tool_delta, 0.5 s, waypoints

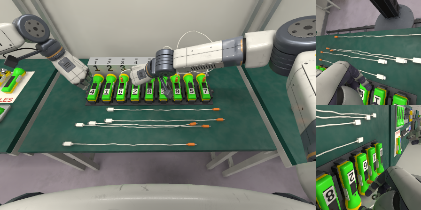R -71 475 475, -1 73 68, -95 20 -23, 10, tips 15 29 124, 15 65 125, 6 43 74, -10 40 66, -21 39 60. L -308 423 401, -11 92 38, -73 -33 59, 14, tips 14 -26 124, 15 -67 125, 6 -44 74, -10 -40 66, -21 -39 59. Base. Head 0 55. Camera 606, 0 82 57, 100 0 0

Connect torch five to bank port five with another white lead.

R563324461491541446499t500500500i500500500m500500500r500500500l500500500 L466462525505528539501t500500500i499500500m500500499r500500500l500500500 B500500500
